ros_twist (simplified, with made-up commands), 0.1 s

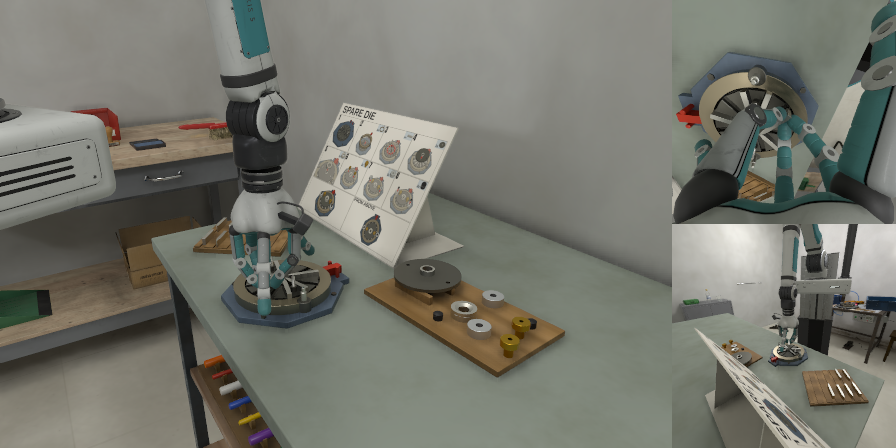R 413 -63 59, -3 -1 -100, -34 94 0, 6, tips 0 -9 146, 110 -36 130, 7 10 147, -6 10 147, -106 -35 135. Base. Camera -108 -552 433, 76 53 -37, 56 -83 -3

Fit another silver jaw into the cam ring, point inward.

twist: {linear: {x: 0.000, y: -0.007, z: -0.044}, angular: {x: 0.22, y: 0.07, z: -0.09}}
gripper: {position: 0.000}
thumb: {thumb_x: 0.000, thumb_y: 0.000, thumb_z: 0.000}
index: {index_x: 0.000, index_y: 0.000, index_z: 0.000}
middle: {middle_x: 0.000, middle_y: 0.000, middle_z: 0.000}
ring: {ring_x: 0.000, ring_y: 0.000, ring_z: 0.000}
little: {little_x: 0.000, little_y: 0.000, little_z: 0.000}
cmd_vel: {linear: {x: 0.000, y: 0.000}, angular: {z: 0.00}}
